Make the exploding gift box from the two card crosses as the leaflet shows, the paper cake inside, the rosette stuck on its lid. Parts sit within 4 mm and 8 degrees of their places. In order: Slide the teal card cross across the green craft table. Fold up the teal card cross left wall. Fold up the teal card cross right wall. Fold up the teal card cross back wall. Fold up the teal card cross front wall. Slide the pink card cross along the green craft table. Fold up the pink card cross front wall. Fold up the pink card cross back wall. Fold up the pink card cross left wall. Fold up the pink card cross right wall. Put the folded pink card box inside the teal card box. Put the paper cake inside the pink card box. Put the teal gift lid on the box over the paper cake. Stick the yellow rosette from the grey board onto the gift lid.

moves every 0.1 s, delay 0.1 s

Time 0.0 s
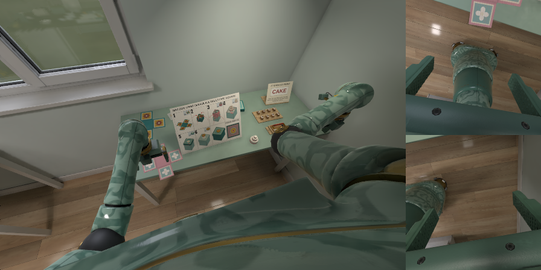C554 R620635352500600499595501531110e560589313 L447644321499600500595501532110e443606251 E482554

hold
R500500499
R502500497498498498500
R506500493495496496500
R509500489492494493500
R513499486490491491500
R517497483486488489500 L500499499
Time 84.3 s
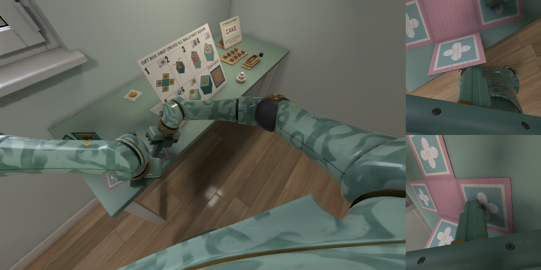C554 R451632326451581469568558544000e545570323 L451619302490598516599509511000e389546272 E482554

L471504522489500493500
L475513519491500494500
L480519515494500495500
L486524509
L491523505499500499500
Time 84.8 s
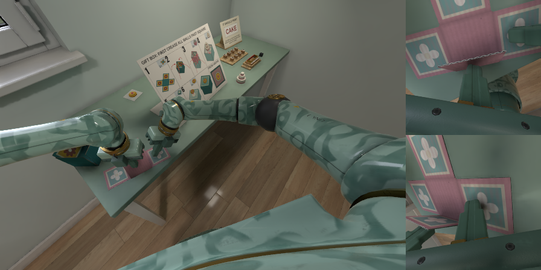C554 R451632326451581469568558544000e545570323 L438624312500600500599500511000e385550267 E482554

L496517502
L500511500
L501508500
L501507500
L500504500
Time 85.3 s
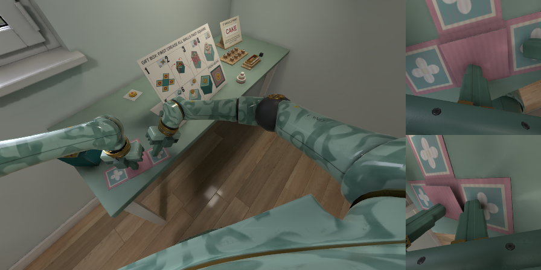C554 R451632326451581469568558545000e545570323 L436632313500600500599500510000e386554267 E482554

hold
hold
hold
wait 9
L496487507
L493470514500501500500
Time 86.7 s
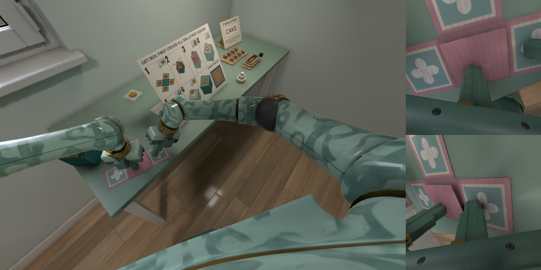C554 R451632326451581469568558545000e545570323 L435630314500600500599500510000e386553267 E482554

L495458514
L500459508
L507475498
L513493488
L514503483
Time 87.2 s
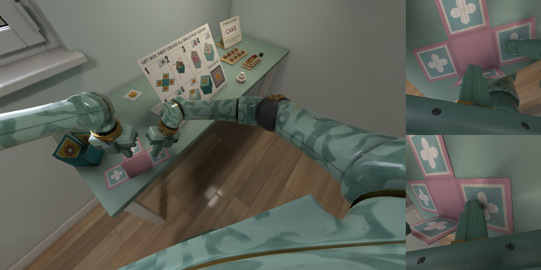C554 R451632326451581469568558544000e545570323 L437615315500600501600500510000e385544268 E482554

L512503484
L508502488
L504499493499500500500
L502490497
L499482502
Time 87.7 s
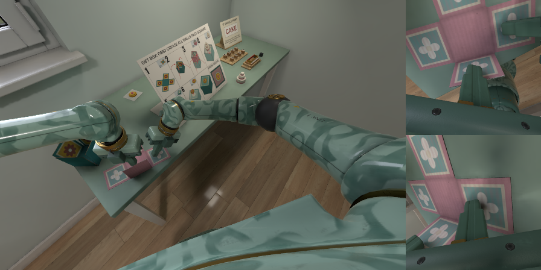C554 R451632326451581469568558544000e545570323 L441614310500600500600500510000e385543268 E482554

L490485519
L482494536
L478498545
L477500546
L477504546
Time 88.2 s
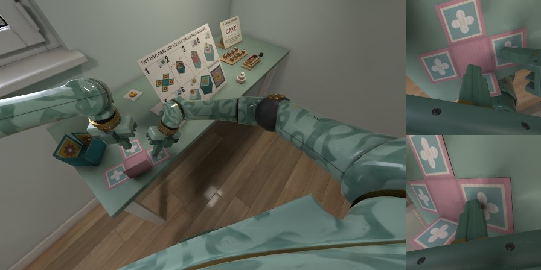C554 R451632326451581469568558544000e545570323 L432610327500600499600500510000e388542272 E482554

L478509546
L479515544
L481521541
L486534529
L492542516
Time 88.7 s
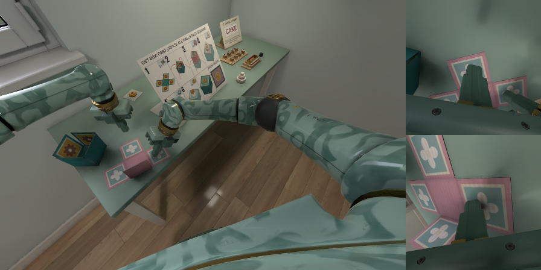C554 R451632326451581469568558544000e545570323 L422620347501600498600499510000e401550281 E482554

L497538506
L500527502
L500516500
L501510499
L501507499
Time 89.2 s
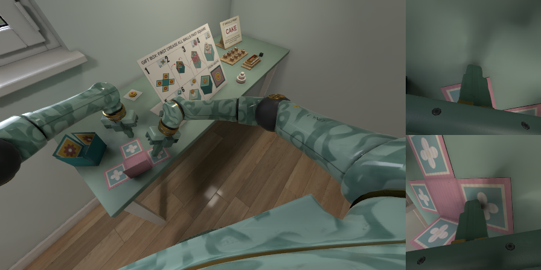C554 R451632326451581469568558544000e545570323 L421633349500600499600500510000e406557282 E482554

L501506499
hold
hold
R502507499500501499500 L502503496
R503508499 L504502493
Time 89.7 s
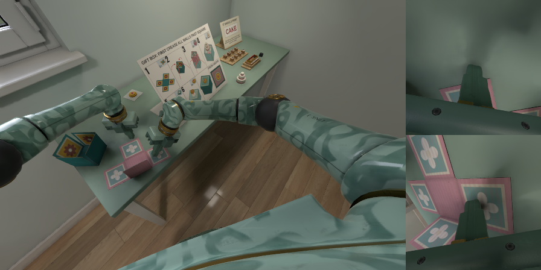C554 R451632326451581469568558544000e545570323 L422633348500600500600500510000e405557281 E482554

R504508499 L505502493
L503501495
L502496497
L502491496
L503485496496501497500
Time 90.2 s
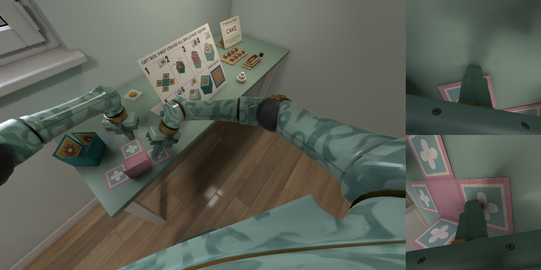C554 R452632326450581469568559544000e546570323 L423631346500600500600500510000e403556280 E482554

L505482495493501495500
L507479493490500493500
L509478489488500493500
L511480485489500493500
L513484481492500495500
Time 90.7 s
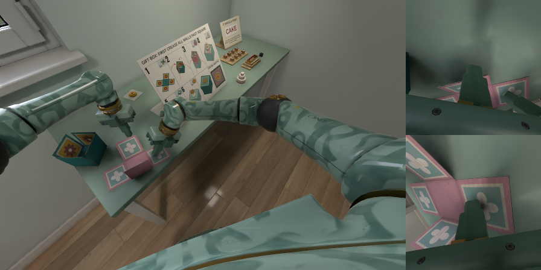C554 R452632326450581469568559544000e546570323 L426620341511598484599490510000e404552282 E482554

L513490473498500499500
L511494466505500504500
L509500462509500506500
L508505464510500507500e471495476
L508513469509500505500e481500482
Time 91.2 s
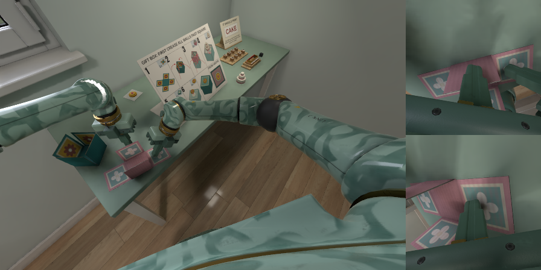C554 R452632326450581469568559544000e546570323 L432620324502600496600498509000e389549272 E482554

L506519475506500504500
L504523483503500502500
L502523490
L500518496
L499511499
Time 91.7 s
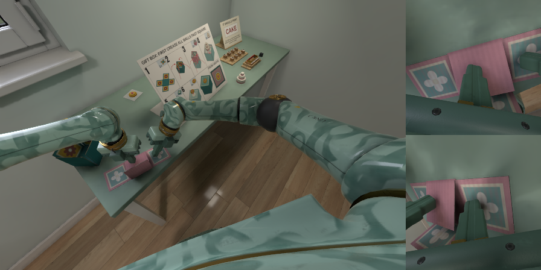C554 R452632326450581469568559544000e546570323 L433630317500600500600500509000e386554267 E482554

L499507501
L500506501
L500504500
hold
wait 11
L506486493500499500500
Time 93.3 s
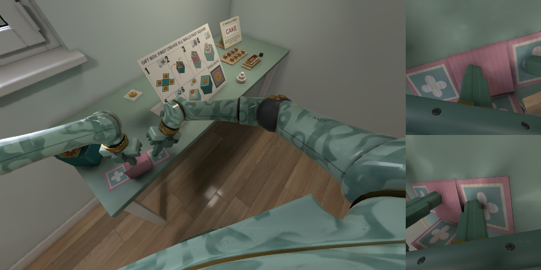C554 R452632326450581469568559544000e546570323 L433632318500600500600500509000e387555267 E482554

L512470487500497500500
L512458490
L507459497
L500475508
L494493517
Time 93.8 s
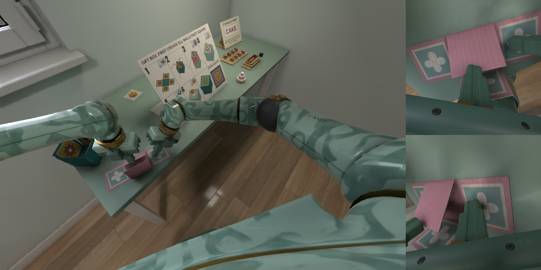C554 R452632326450581469568559544000e546570323 L437615314500600501599500512000e384545268 E482554

L491502520
L490503518
L492501512
L495498507
L498490504
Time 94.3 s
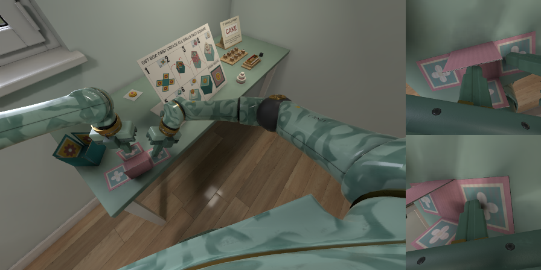C554 R452632326450581469568559544000e546570323 L433616322500600500599500512000e386546269 E482554

L498482498500499500500
L489485480500493500500
L478494462500487500500
L470501456499484500500
L466506458499483500500
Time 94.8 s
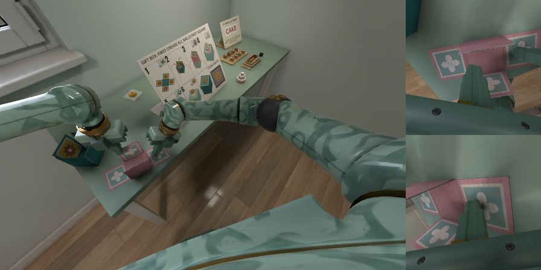C554 R452632326450581469568559544000e546570323 L426610312500600501597500524000e377541258 E482554

L462513464499483500500
L462521469499483500500
L472534480499483500500
L485544489499485500500
L495539496500490500500
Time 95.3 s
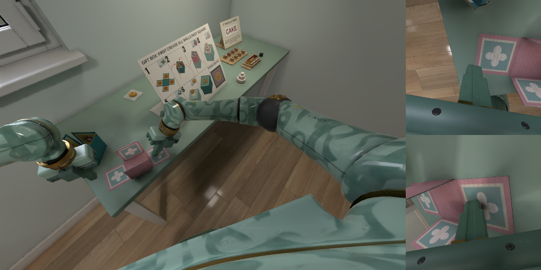C554 R452632326450581469568558544000e546570324 L410622297500600500585500552000e370546242 E482554

L499526500
L501515501
L501509501
L502507501
L502505502
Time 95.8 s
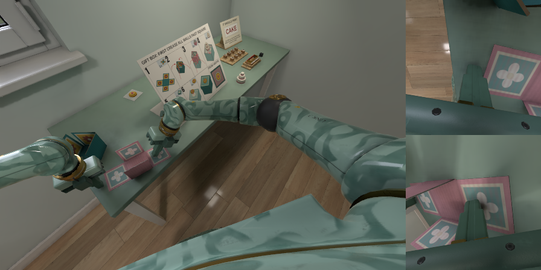C554 R452632326450581469568559544000e546570323 L409633296500600500582500557000e371551242 E482554

L501503501
hold
L501503501
hold
L501503502
L504503504
L506502506
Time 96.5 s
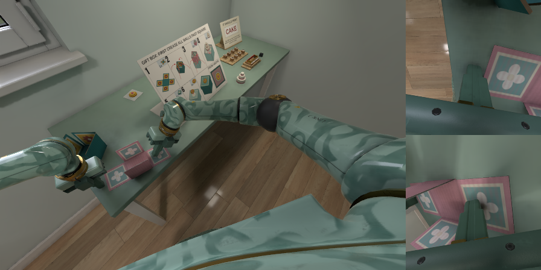C554 R452632326450581469568558544000e546570324 L409633297500600500582500557000e371551243 E482554

L505502507
L504501505
L502497503
L503491503
L504484504502500497500
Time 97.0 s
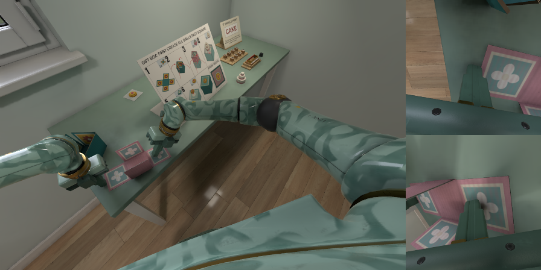C554 R452632326450581469568558544000e547570323 L411631298500600500582500557000e371550244 E482554

L506481505505500493500
L508478507507500490500
L512477509508500488500
L516479512508500489500
L520483514506500492500
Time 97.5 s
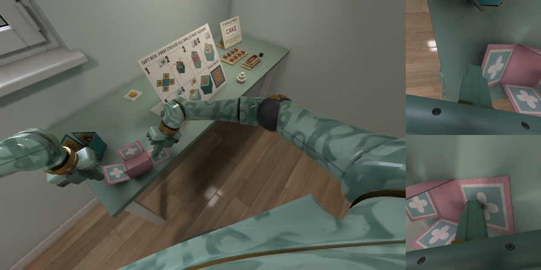C554 R452632326450581469568558544000e547570324 L415621301515598511581482556000e368547238 E482554

L526489518501500499500
L531496522496500505500
L532504523493500510500
L529506520493500511500
L524513516494501509500
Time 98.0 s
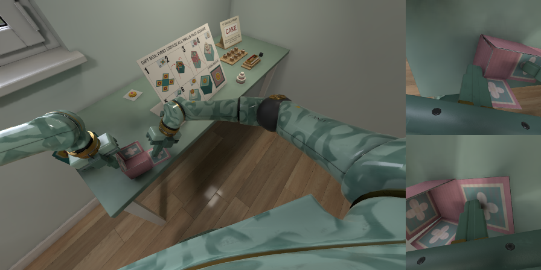C554 R452632326450581469568559544000e546570323 L430620312505600503582494557000e377547258 E482554

L519519513495500507500
L513522509
L508522505
L503517502
L500512500
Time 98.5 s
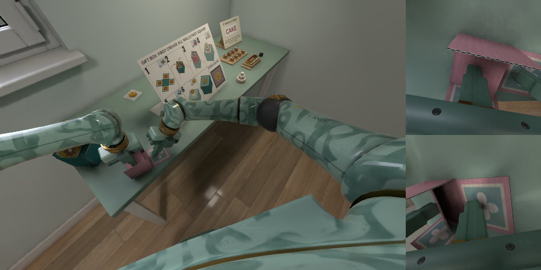C554 R452632326450581469568558544000e546570323 L435630315500600500582500557000e386552268 E482554

L499508500
L500508500
hold
hold
L500504500
hold
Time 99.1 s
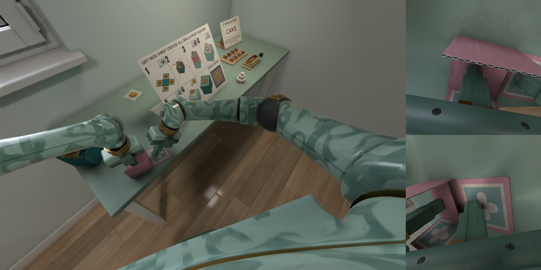C554 R452632326450581469568558544000e546570324 L435632315500600500582500557000e386554268 E482554

hold
R503496499500499498500
R505485499501498497500
R507483503504498494500
R510488506507499489500e496481507
R512493508508500486500
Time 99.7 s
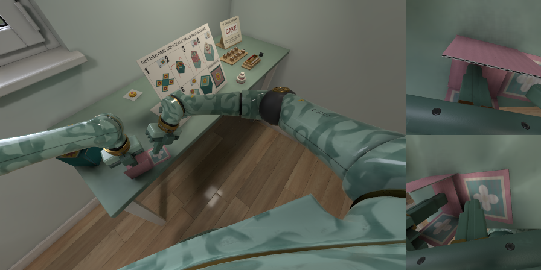C554 R455627327458587473572550548000e547564326 L435632315500600500582500557000e386554267 E482554

R513494509509500485500
R514495509509500486500
R514497510509500486500
R515500510509500486500 L500504500
R514503510510500485500
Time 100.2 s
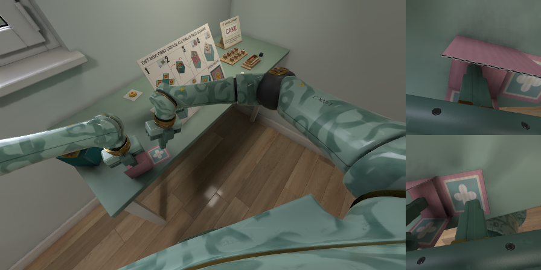C554 R462625332482598488581522554000e541553329 L435632315500600500582500557000e386554267 E482554

R514506510510500485500
R513508509508500487500
R508513505505500492500
R503516502
R500514500 L500504500
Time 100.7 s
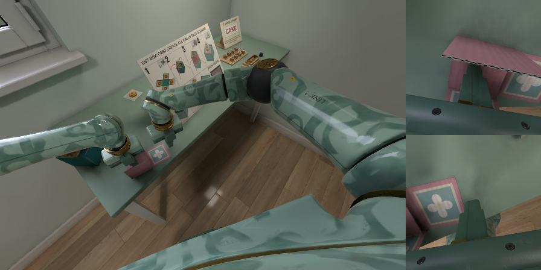C554 R467631335500600500583500555000e535551328 L435632315500600500582500557000e386554267 E482554

R499510500
R498507499
R498506499
hold
hold
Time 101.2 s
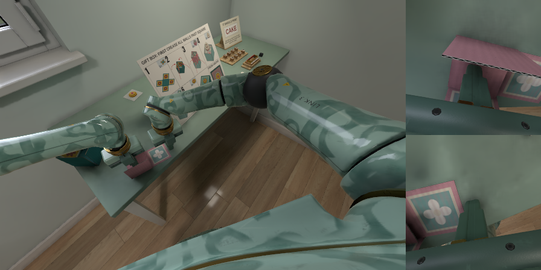C554 R466634335500600500583500555000e534553327 L435632315500600500582500557000e386554268 E482554

R497502498
R494502497500500500500
R493502496
R495501498
R497497498
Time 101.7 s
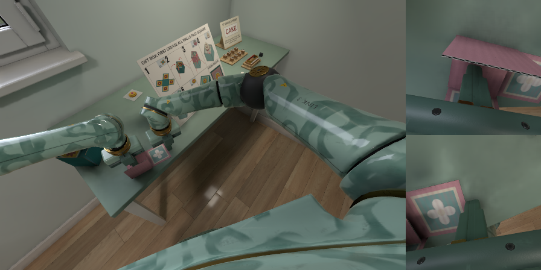C554 R465634334500600500584500555000e532553326 L435632315500600500582500557000e386554267 E482554

R497491498
R496485497497500505500
R494481496494500509500
R491479494492500512500
R487479491491500514500
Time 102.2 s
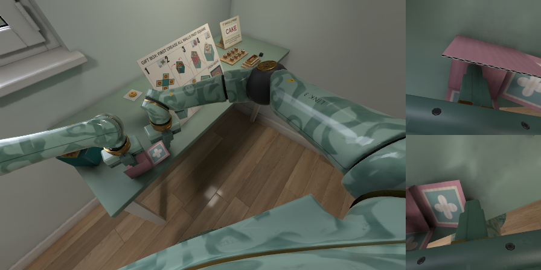C554 R463626333491599494583511554000e537551328 L435632315500600500582500557000e386554267 E482554

R483481488490500515500
R481485487491499514500
R486491490494499509500
R495496498498500503500
R508506506503500495500
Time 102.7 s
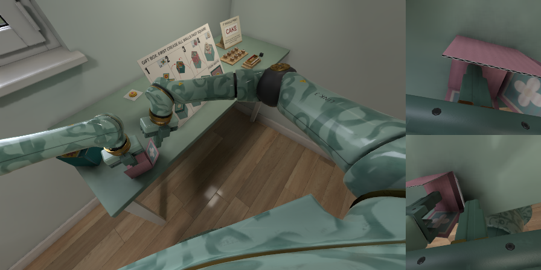C554 R457620329473595482579532552000e542553329 L435632315500600500582500557000e386554267 E482554

R517515511507500489500
R520521513509500486500
R517522512510500485500e485499497
R513518510509500487500
R510513507507500491500
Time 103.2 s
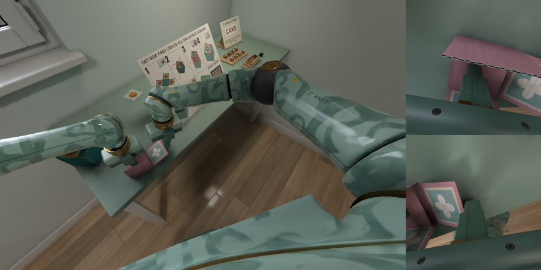C554 R466629335497600498583504555000e537551328 L435631315500600500582500557000e386554267 E482554

R506506504504500495500
hold
hold
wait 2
L499493499500501500500
L497482498
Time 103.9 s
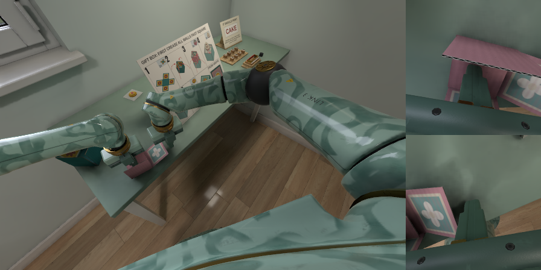C554 R467630335500600500583500555000e535551328 L435631315500600500582500557000e386553267 E482554

L492474495
L486474490
L481477486
L480480486
L486477491
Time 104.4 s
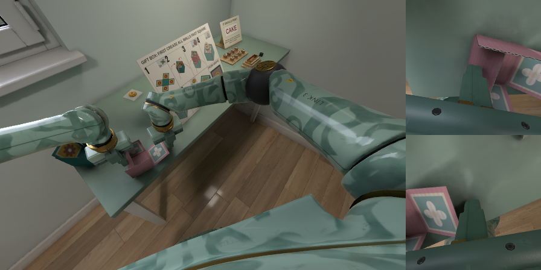C554 R467630335500600500583500555000e535551327 L428618310500600501582499557000e379545260 E482554

L495475496499500500540
L505483502499500500540
L510494507499500501529
L510501506
L506504503500500500500
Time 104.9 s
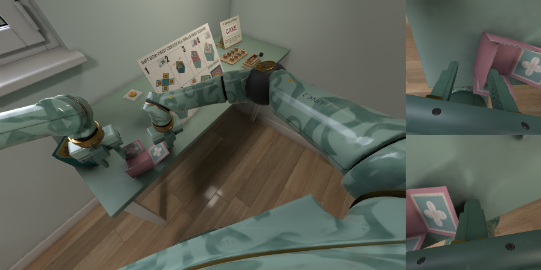C554 R467630335500600500583500555000e535551327 L429612311500600499582500557044e379541261 E482554

L501508500
L498511498500500500470
L497509498
L497505498
hold
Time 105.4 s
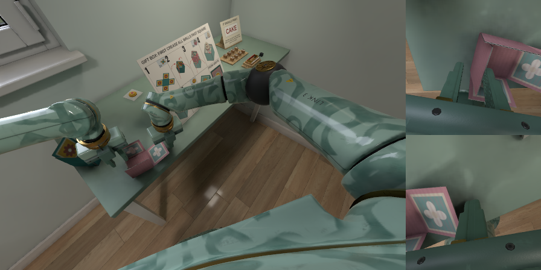C554 R467630335500600500583500555000e535551327 L429616311500600499582500557014e379544261 E482554

hold
hold
L500500499500500500486
hold
hold
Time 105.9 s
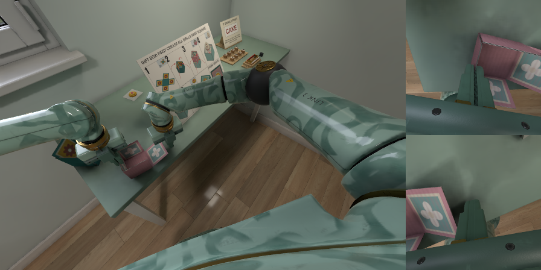C554 R467630335500600500583500555000e535551327 L428616310500600499582500557001e379544261 E482554

L501499500
hold
hold
hold
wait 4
R496492497 L497500496504500494500
